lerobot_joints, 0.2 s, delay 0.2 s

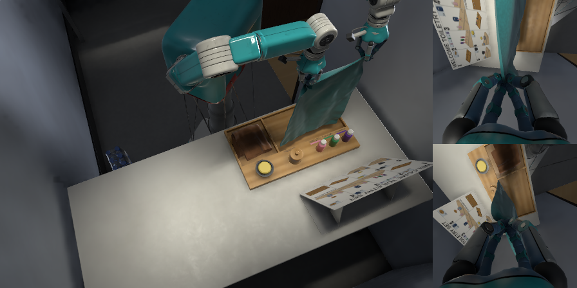R joints 143 46 -117 89 -35 81 157, 417 -117 493, 1 1 -100, 29 96 1, 2, tips 0 -4 124, 6 0 122, 0 11 125, -9 0 124. L joints 115 29 -76 48 -71 96 -128, 562 61 496, 17 -13 -98, -98 -10 -15, 0, tips 0 9 124, 7 0 124, 0 -4 127, -7 0 124. Torso joints 539. Base. Camera 519 -799 1355, -26 36 -90, 87 48 -6
{"right_j1.pos": 143.3, "right_j2.pos": 46.5, "right_j3.pos": -116.6, "right_j4.pos": 88.6, "right_j5.pos": -35.0, "right_j6.pos": 81.3, "right_j7.pos": 157.1, "right_grip.pos": 2, "right_thumb_x.pos": 0.0, "right_thumb_y.pos": -4.2, "right_thumb_z.pos": 124.0, "right_index_x.pos": 5.9, "right_index_y.pos": 0.0, "right_index_z.pos": 122.1, "right_middle_x.pos": 0.0, "right_middle_y.pos": 11.1, "right_middle_z.pos": 125.0, "right_ring_x.pos": -8.6, "right_ring_y.pos": 0.0, "right_ring_z.pos": 124.0, "left_j1.pos": 115.0, "left_j2.pos": 29.0, "left_j3.pos": -76.2, "left_j4.pos": 48.3, "left_j5.pos": -71.4, "left_j6.pos": 95.7, "left_j7.pos": -128.3, "left_grip.pos": 0, "left_thumb_x.pos": 0.0, "left_thumb_y.pos": 9.1, "left_thumb_z.pos": 123.7, "left_index_x.pos": 7.4, "left_index_y.pos": 0.0, "left_index_z.pos": 124.1, "left_middle_x.pos": 0.0, "left_middle_y.pos": -4.3, "left_middle_z.pos": 127.1, "left_ring_x.pos": -7.0, "left_ring_y.pos": 0.0, "left_ring_z.pos": 124.1, "t1.pos": 539.1, "forward.pos": 0.0, "left.pos": 0.0, "turn_left.pos": 0.0}

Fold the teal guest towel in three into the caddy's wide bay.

{"right_j1.pos": 143.6, "right_j2.pos": 46.3, "right_j3.pos": -117.0, "right_j4.pos": 88.5, "right_j5.pos": -34.7, "right_j6.pos": 81.3, "right_j7.pos": 156.9, "right_grip.pos": 0, "right_thumb_x.pos": 0.0, "right_thumb_y.pos": 15.5, "right_thumb_z.pos": 110.6, "right_index_x.pos": -16.7, "right_index_y.pos": 0.0, "right_index_z.pos": 105.5, "right_middle_x.pos": 0.0, "right_middle_y.pos": -17.8, "right_middle_z.pos": 105.1, "right_ring_x.pos": 17.4, "right_ring_y.pos": 0.0, "right_ring_z.pos": 105.1, "left_j1.pos": 115.1, "left_j2.pos": 29.1, "left_j3.pos": -76.2, "left_j4.pos": 48.6, "left_j5.pos": -71.4, "left_j6.pos": 95.6, "left_j7.pos": -127.9, "left_grip.pos": 0, "left_thumb_x.pos": 0.0, "left_thumb_y.pos": -9.0, "left_thumb_z.pos": 112.1, "left_index_x.pos": -17.7, "left_index_y.pos": 0.0, "left_index_z.pos": 106.6, "left_middle_x.pos": 0.0, "left_middle_y.pos": 27.0, "left_middle_z.pos": 107.0, "left_ring_x.pos": 18.6, "left_ring_y.pos": 0.0, "left_ring_z.pos": 105.5, "t1.pos": 539.0, "forward.pos": -0.1, "left.pos": 0.0, "turn_left.pos": 0.0}
